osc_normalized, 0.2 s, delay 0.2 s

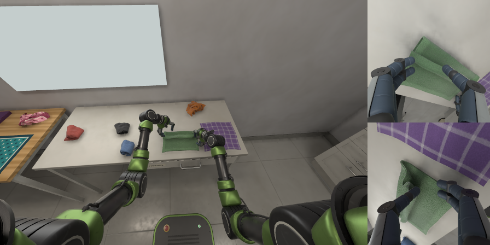R 613 -125 839, 35 18 -92, -81 -43 -39, 34, tips 0 -26 145, 12 24 147, -12 25 147. L 669 85 870, 7 -13 -99, 48 -87 15, 55, tips 0 36 145, 12 -36 147, -12 -36 147. Base. Head -3 49. Camera 112 -4 1600, 66 -3 -75, -5 -100 0

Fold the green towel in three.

[-0.002, -0.002, -0.008, -0.031, 0.065, 0.000, 0.46, 0.000, 0.000, 0.000, 0.000, 0.000, 0.000, 0.000, 0.000, 0.000, 0.053, -0.032, -0.015, 0.068, 0.028, -0.158, 0.13, 0.000, 0.000, 0.000, 0.000, 0.000, 0.000, 0.000, 0.000, 0.000, 0.000, 0.000, 0.000, 0.000, 0.000]
